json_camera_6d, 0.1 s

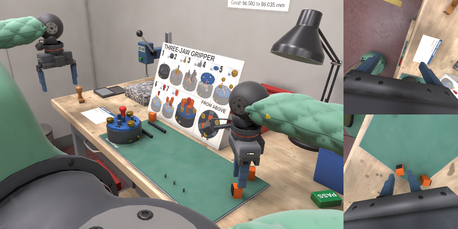R 171 159 718, 0 91 42, -3 -42 91, 35. L -417 -112 1064, 1 91 42, 74 -28 61, 105. Camera 508, 0 -91 -41
{"right": {"position": [0.171, 0.159, 0.718], "rotation": [-1.000, 0.012, -0.024, -0.027, -0.415, 0.909], "gripper": 0.035}, "left": {"position": [-0.417, -0.112, 1.064], "rotation": [-0.669, -0.309, 0.676, 0.743, -0.285, 0.605], "gripper": 0.105}}

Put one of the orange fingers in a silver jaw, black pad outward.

{"right": {"position": [0.171, 0.162, 0.719], "rotation": [-1.000, 0.012, -0.024, -0.027, -0.414, 0.910], "gripper": 0.035}, "left": {"position": [-0.417, -0.112, 1.064], "rotation": [-0.669, -0.309, 0.676, 0.743, -0.284, 0.606], "gripper": 0.105}}
